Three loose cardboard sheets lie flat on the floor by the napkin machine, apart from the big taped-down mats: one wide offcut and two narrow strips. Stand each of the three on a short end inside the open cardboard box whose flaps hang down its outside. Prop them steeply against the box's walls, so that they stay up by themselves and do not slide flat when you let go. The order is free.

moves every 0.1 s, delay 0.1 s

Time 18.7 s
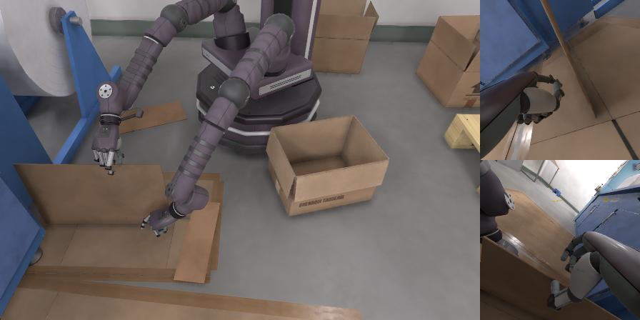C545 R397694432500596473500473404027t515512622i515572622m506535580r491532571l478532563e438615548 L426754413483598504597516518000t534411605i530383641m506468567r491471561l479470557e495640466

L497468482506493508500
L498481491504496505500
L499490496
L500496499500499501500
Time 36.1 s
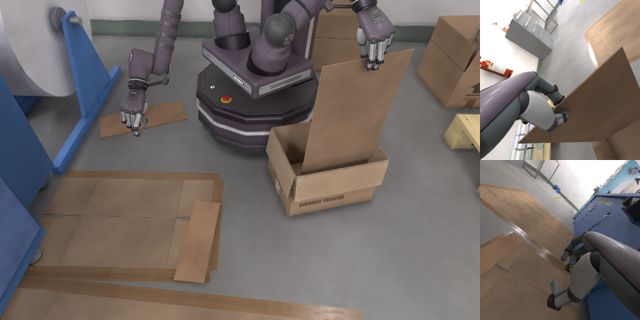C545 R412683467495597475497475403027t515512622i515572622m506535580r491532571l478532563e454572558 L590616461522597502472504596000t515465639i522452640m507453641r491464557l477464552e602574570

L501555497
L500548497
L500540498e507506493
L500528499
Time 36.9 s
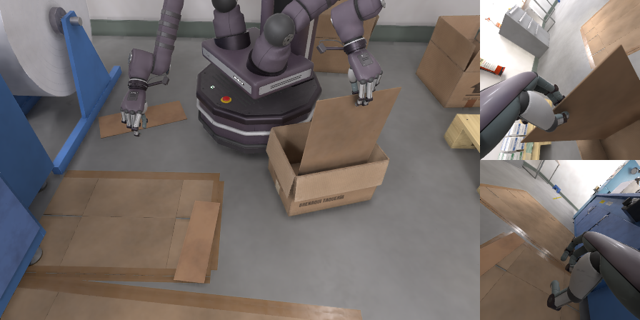C545 R412683467495597475497475403027t515512622i515572622m506535580r491532571l478532563e454572558 L591643459522597502472504596000t515465639i523452640m507453641r491464557l477464552e605577568

hold
hold
L500501501
L500503501t502470487i497514493
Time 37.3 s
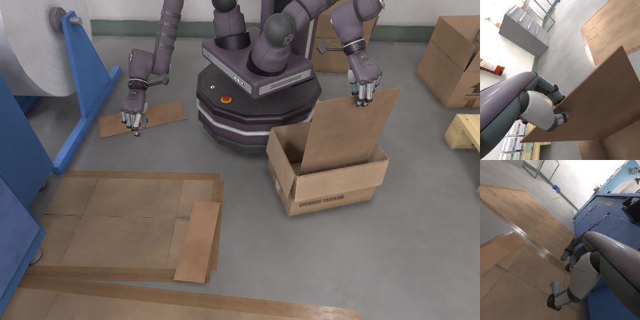C545 R412683467495597475497475403027t515512622i515572622m506535580r491532571l478532563e453572558 L591643459522597502472504596000t515465639i523452640m507453641r491464557l477464552e605577568

L500505501
L500506500
L499506500i496512494m497518489
L499507500
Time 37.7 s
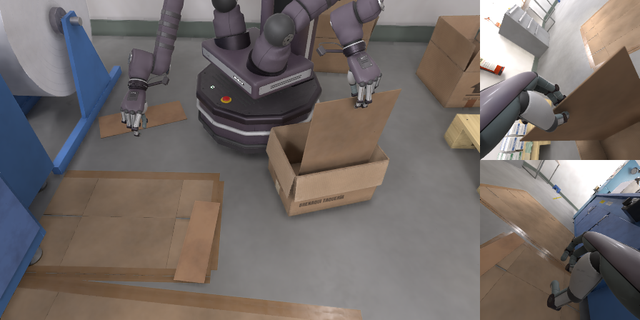C545 R412683467495597475497475403027t515512622i515572622m506535580r491532571l478532563e453572558 L591645459522597502472504596000t516465639i525453640m508453641r491464557l477464552e606577567

L500506501
L500506501
L500506501
L500506501
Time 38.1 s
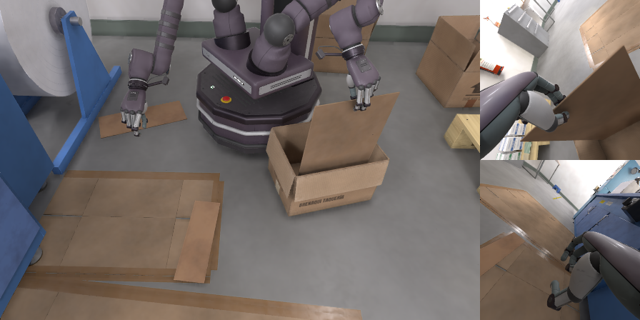C545 R412683467495597475497475403027t515512622i515572622m506535580r491532571l478532563e453572558 L591647459522597502472504596000t516465639i524453640m508453641r491464557l477464552e606577567

L500506500
L500498501
hold
hold
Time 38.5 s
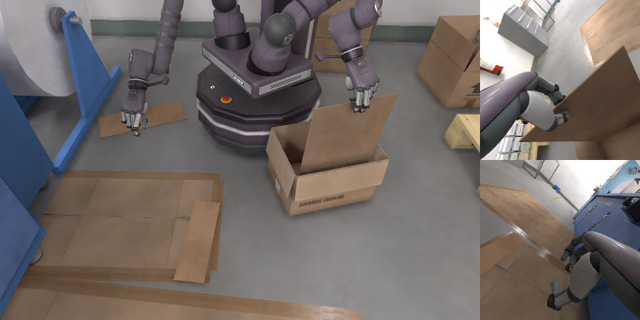C545 R412683467495597475497475403027t515512622i515572622m506535580r491532571l478532563e453572558 L591649459522597502472505596000t516465639i524453640m508453641r491464557l477464552e606577566

hold
hold
L500499500t503469487m497518489
Lt502476491i497509496m497514492
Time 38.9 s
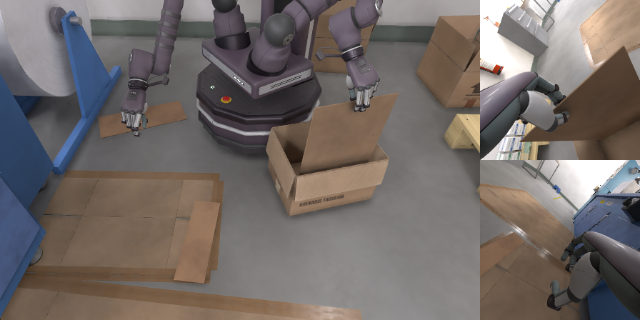C545 R412683467495597475497475403027t515512622i515572622m506535580r491532571l478532563e453572558 L591648459522597502472504596000t516465639i524453640m507453641r491464557l477464552e606577567

L500500500t501492498i499503499m500505498
L501500499t500501500i500499500m502499500
L501500497t500503500i500497500m501497500
L502500494501500500500t499504499i500495499m501495499
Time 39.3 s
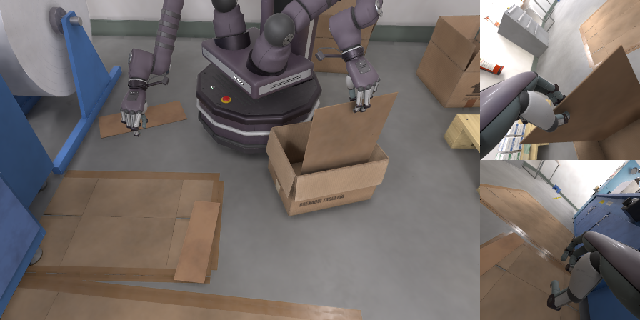C545 R412683467495597475497475403027t515512622i515572622m506535580r491532571l478532563e453572558 L591648459522597502472504596003t516468640i524450641m508451641r491464557l477464552e606576566

L502500491502500501500t499516500i500484500m501481500r500502505l501502504
L503500487t499516500i500483500m499482500r500502506l501504507
L504500484502500501500t500510500r500502506l501503507
L505500482503500501500i499496500m498497500r500501506l500501506
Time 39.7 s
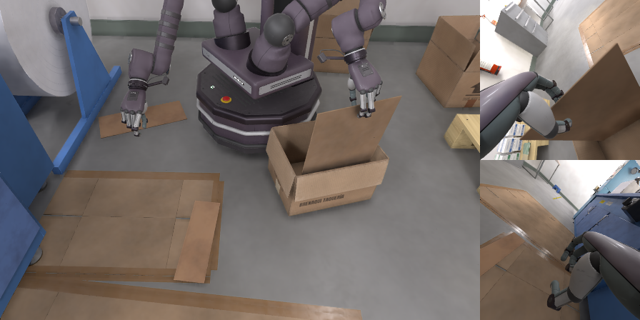C545 R412683467495597475497475403027t515512622i515572622m506535580r491532571l478532563e454572558 L592649456521598504472502596034t515483640i524434640m507433641r491466563l478468557e606576563

L505500481503500500500m499500500r500502506e504498475
L504500482503500500500
L503500485502500500500r500501502
L503500488502500501500r500500501l500501501
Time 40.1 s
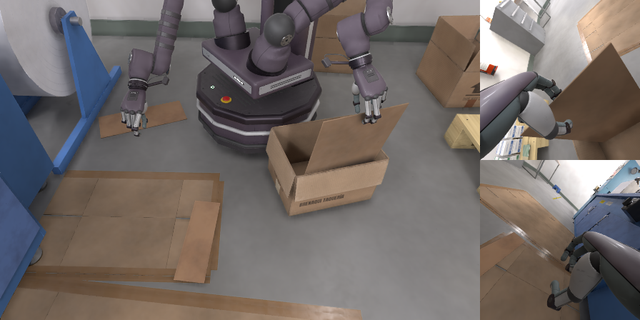C545 R412683467495597475497475403027t515512622i515572622m506535580r491532571l478532563e454572558 L593649449521597508472498596037t515484639i523432640m506432641r491468569l478468562e607575553

L502497492
L501492494
L499483497
L498475498
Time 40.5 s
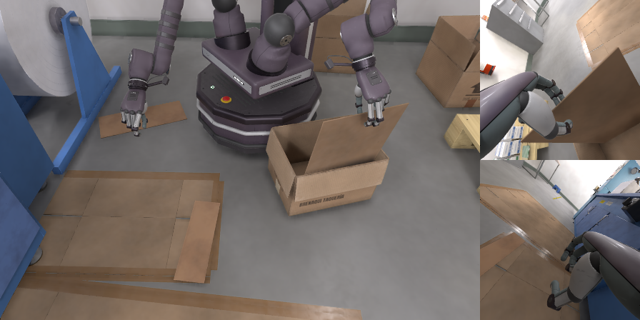C545 R412683467495597475497475403027t515512622i515572622m506535580r491532571l478532563e453572558 L594647447520598509472497596037t515484639i523432640m506432641r491468570l478469563e607574551

L497467499
L497461499
L496458499e495494501
L496458499e495494500
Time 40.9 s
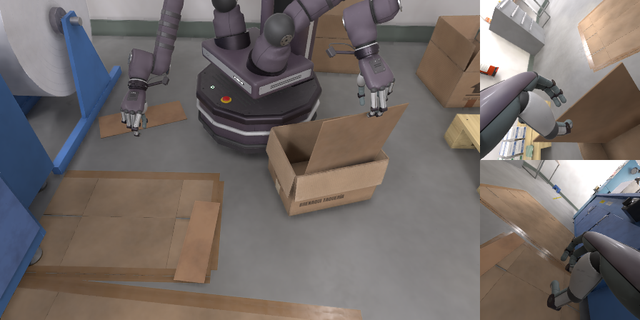C545 R412683467495597475497475403027t515512622i515572622m506535580r491532571l478532563e453572558 L593636446520598509472497596037t515484639i523432640m506432641r491468570l478469563e606572552

L496466499e496495498
L497476500e497496498
L498487500
hold
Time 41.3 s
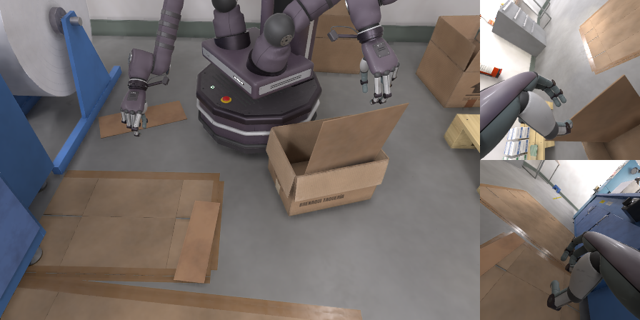C545 R412683467495597475497475403027t515512622i515572622m506535580r491532571l478532563e453572558 L592627446520598509472497596037t515484639i523432640m506432641r491468570l478469563e605570552

hold
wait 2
Lt499507502i501490501m500496500r500500501
Lt499528501i500474499m500479499r499499513l500501507
Lt500545494i499453491m499457494r497474546l496494537
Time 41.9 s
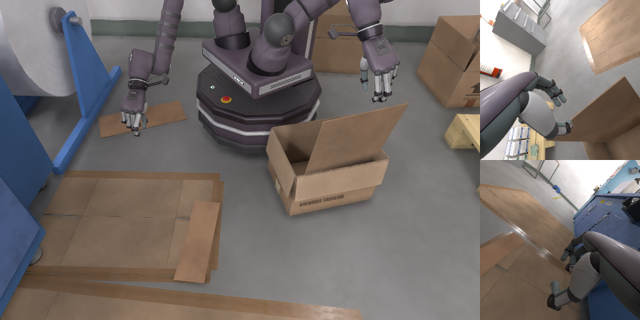C545 R412683467495597475497475403027t515512622i515572622m506535580r491532571l478532563e453572558 L591626445520598509472497596047t515489641i524425641m506429641r491468571l478469563e605570552

Lt501549483i497448483m498450487r496424552l490453557
Lt501533482m498460484r498405528l488407533
Lt500517486i498484491m499479489l495414499
Lt500506494m500491495
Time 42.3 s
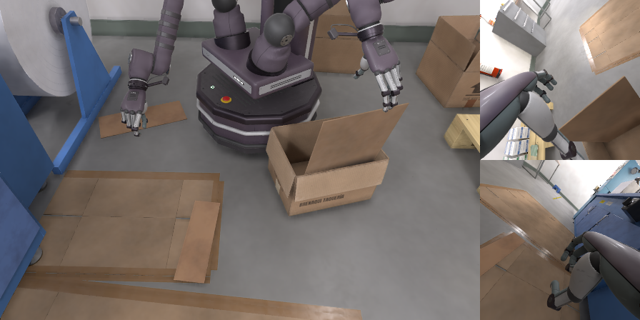C545 R412683467495597475497475403027t515512622i515572622m506535580r491532571l478532563e453572558 L591626445520598509472497596114t516541627i521371626m504376629r487396628l468417623e605570552

Lt501503497r500491496l504487490
R499499501 L499499501t500497503i500505505m500505505r500503505l503507505
R496499506 L493500499500501499500t499489510i500512510m500512510r500510509l503511509
R492499512 L484501498500502498500t499489510i500512510m500512510r500513509
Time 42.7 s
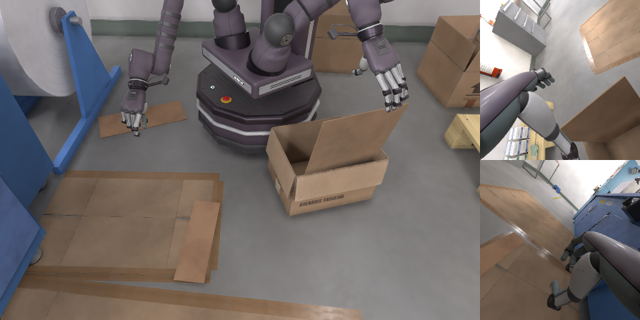C545 R412683467495597475497475403027t515512622i515572622m506535580r491532571l478532563e453572558 L591626445520598509472497596114t516547621i521368625m504368625r488368621l470374607e605570552

R486500521500500499500 L466504494499504496500t500491507i500512509m500511508r500508505
R482500527 L449507492498506494500i500506503m500506503r500505503
R482500525 L437509489497507493500t500495502i500504502m500504502r500503503
R487500520500499499500 L433511489497508493500t501496502e478476464
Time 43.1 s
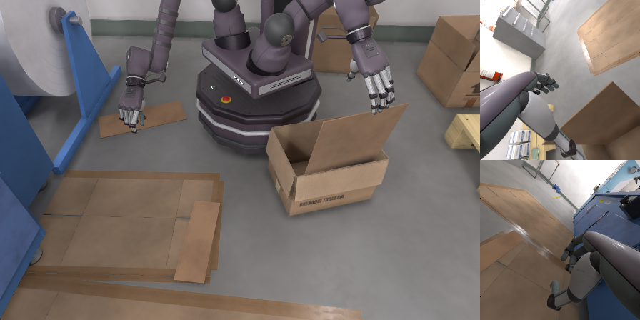C545 R407683473495597475497475403027t515512622i515572622m506535580r491532571l478532563e449570562 L580628443525597507476499597114t515534633i521384636m504383636r488382631l471383614e600564545

R493499511 L434513489497509493500t500497501e475477461
L434515489498510494500
L435518489498512494500
L437522489498513495500
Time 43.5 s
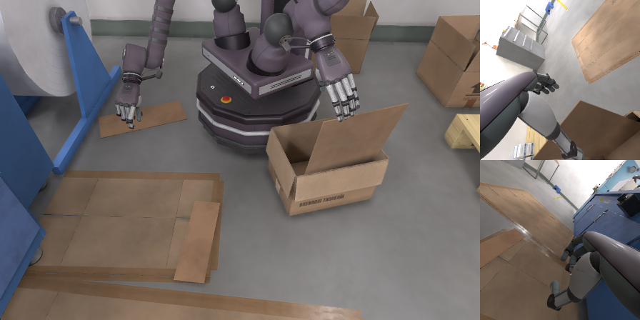C545 R405683477496597475498475403027t515512622i515572622m506535580r491532571l478532563e447569564 L558632439533594501486503599114t515530634i521384637m504384637r488383633l471383614e591556532

L439526489498514495500
L441530489498516496500
L444534490498518497500
L447538490499519498500
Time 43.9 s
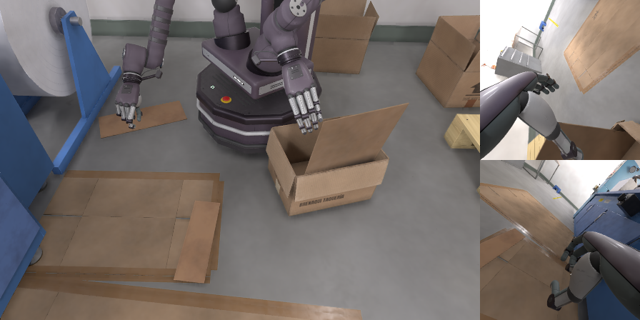C545 R405683477496597475498475403027t515512622i515572622m506535580r491532571l478532563e447569564 L540640435538592495501505600114t515530634i521384637m504384637r488383633l471383614e579550522

L450542491499520499500
L453545491500522499500
L457547491500523499500
L460549491500524500500
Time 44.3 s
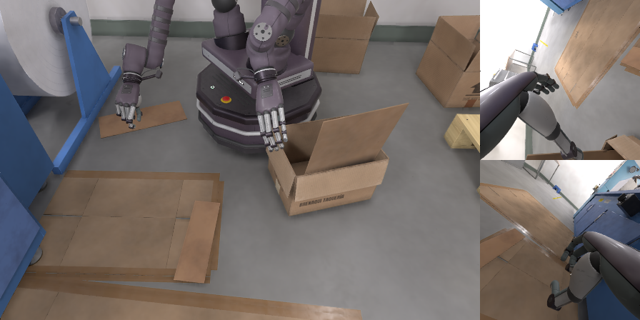C545 R405683477496597475498475403027t515512622i515572622m506535580r491532571l478532563e447569564 L521656430538591484527506596114t515530634i521384637m504384637r488383633l471383614e550543511

L463550491501524501500
L466552493502524501500
L468553493502523501500
L467554493502523501500
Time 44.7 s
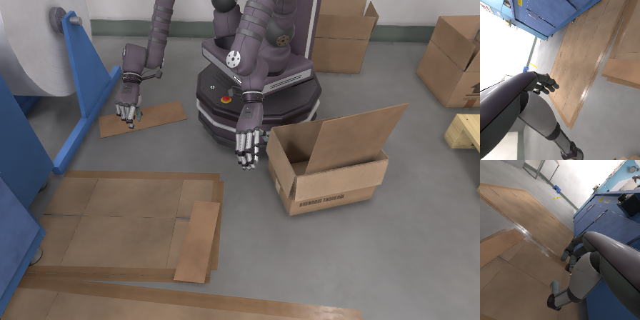C545 R405683477496597475498475403027t515512622i515572622m506535580r491532571l478532563e447569564 L509673427533591475552504585114t515530634i521384637m504384637r488383633l471383614e523546502

L466553492501524501500
L465552492501524502500
L465552492501524502500
L465552491501524502500
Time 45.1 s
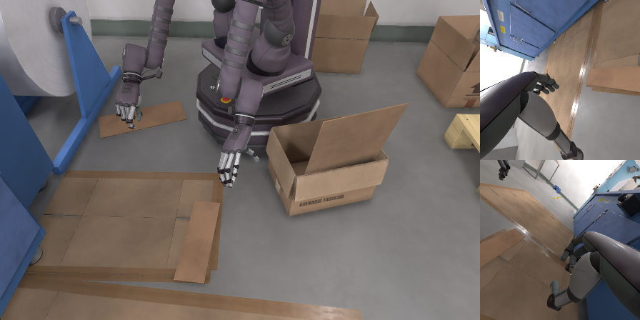C545 R405683477496597475498475403027t515512622i515572622m506535580r491532571l478532563e447569564 L499689424527592470570502571114t515530634i521384637m504384637r488383633l471383614e515554491

L466551491501524502500
L466551490501524502500
L467551490501524502500
L467551489501524502500
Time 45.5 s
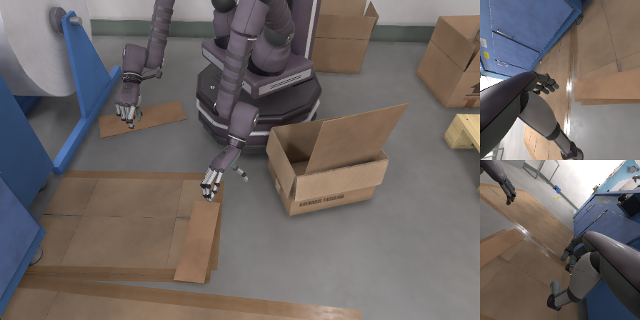C545 R405683477496597475498475403027t515512622i515572622m506535580r491532571l478532563e447569564 L486709421517593466589501546114t515530634i521384637m504384637r488383633l471383614e511572475

L467550489500524502500
L467550488500524502500
L467550488500524502500
L467550488501524502500
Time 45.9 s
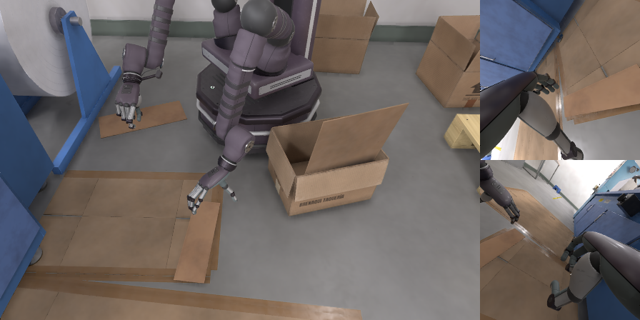C545 R405683477496597475498475403027t515512622i515572622m506535580r491532571l478532563e447569564 L474727418506593465598501521114t515530634i521384637m504384637r488383633l471383614e512590465

L470546488501522502500
L473540489500520502500
L480529490500515502500
L487519493499510501500
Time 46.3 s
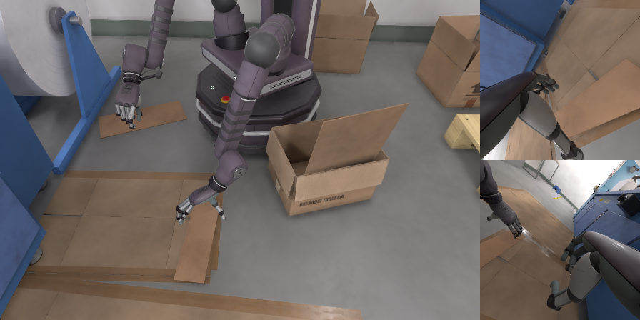C545 R405683477496597475498475403027t515512622i515572622m506535580r491532571l478532563e447569564 L464743415497594466600502496114t515530634i521384637m504384637r488383633l471383614e516607458

L494509495499505501500
hold
hold
hold
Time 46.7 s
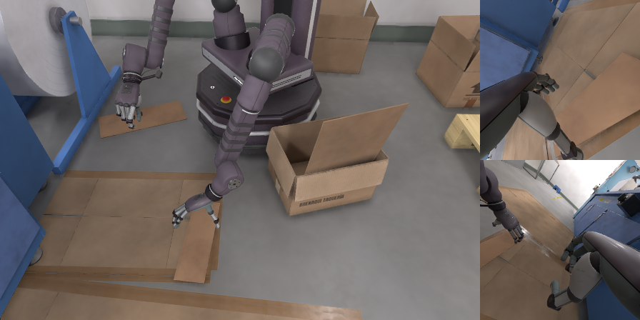C545 R405683477496597475498475403027t515512622i515572622m506535580r491532571l478532563e447569564 L461747414494594466599503489114t515530634i521384637m504384637r488383633l471383614e517611457

hold
hold
hold
L500498499
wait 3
L500503500
L500509501
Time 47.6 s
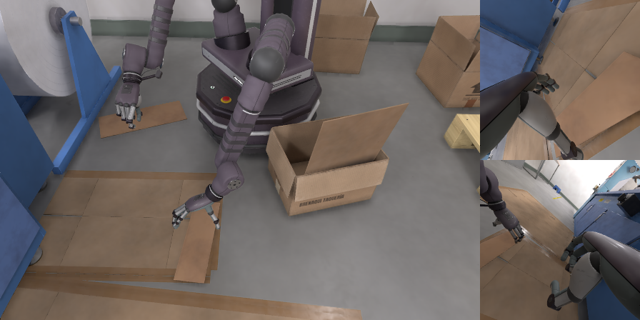C545 R405683477496597475498475403027t515512622i515572622m506535580r491532571l478532563e447569564 L461747413494594466599503489114t515530634i521384637m504384637r488383633l471383614e517611457

L499520501500501500500
L499529501e502531497
L499533501e501536497
L499531501e501533499
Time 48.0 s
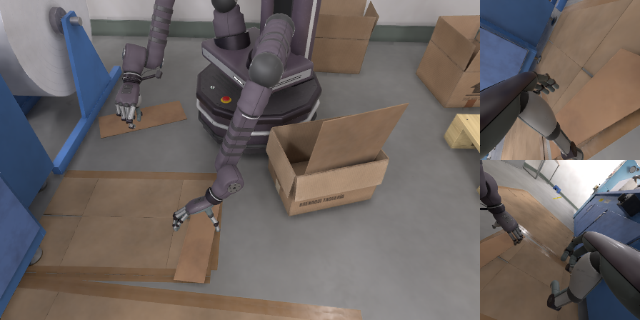C545 R405683477496597475498475403027t515512622i515572622m506535580r491532571l478532563e447569564 L461754414493594466599503488114t515530634i521384637m504384637r488383633l471383614e518620457

L499523501500500500500e498526500
L500516500e500519500
L500508500e499512500
Le500506500
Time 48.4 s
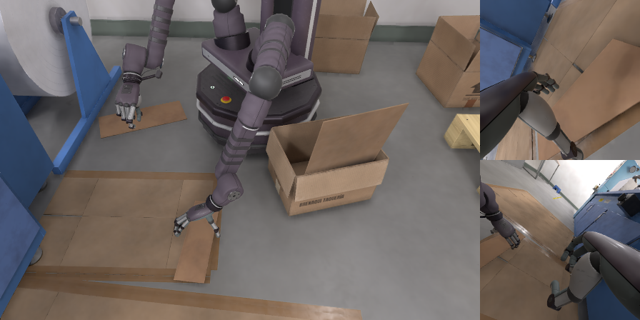C545 R405683477496597475498475403027t515512622i515572622m506535580r491532571l478532563e447569564 L460761414493594467599503488114t515530634i521384637m504384637r488383633l471383614e517626457

hold
hold
L500499500
L500501500
L500503500
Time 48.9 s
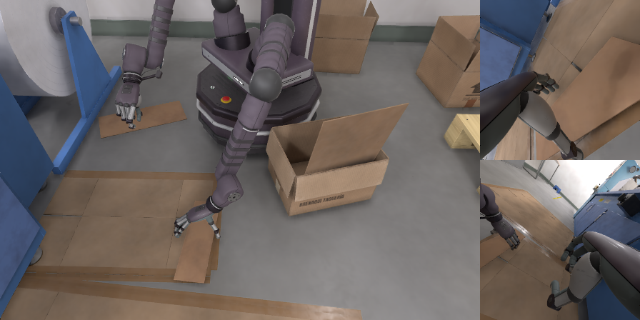C545 R405683477496597475498475403027t515512622i515572622m506535580r491532571l478532563e447569564 L460763414493594467599503488114t515530634i521384637m504384637r488383633l471383614e517627457

L500505500
L500506500
L500506500
L500507501
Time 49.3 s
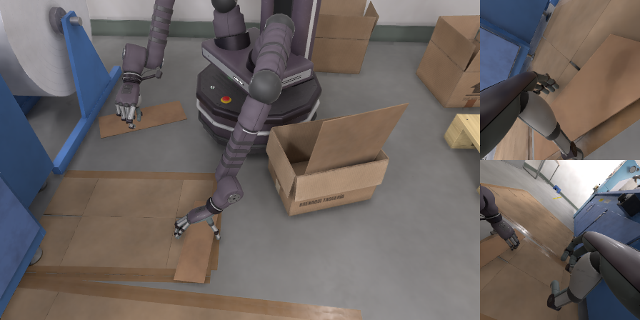C545 R405683477496597475498475403027t515512622i515572622m506535580r491532571l478532563e447569564 L460765414493594467599503488114t515530634i521384637m504384637r488383633l471383614e517629457

L500506501
L500498500i501500500
hold
L500497500
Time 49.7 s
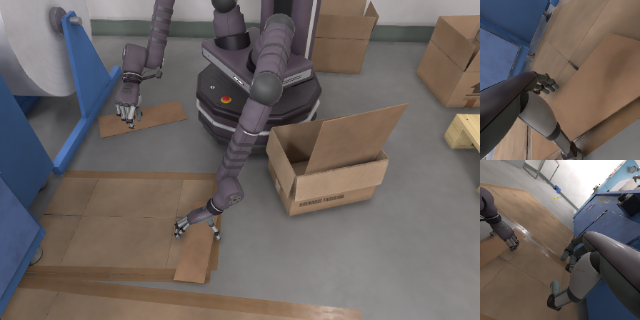C545 R405683477496597475498475403027t515512622i515572622m506535580r491532571l478532563e447569564 L460765414493594467599504488114t515530634i521384637m504384637r488383633l471383614e518630457

L500498500i501501501
hold
hold
L500498500t500496502i500507503m500506503r500507503l501510506
Lt500490505i500513503m500512503r500513503l501515506
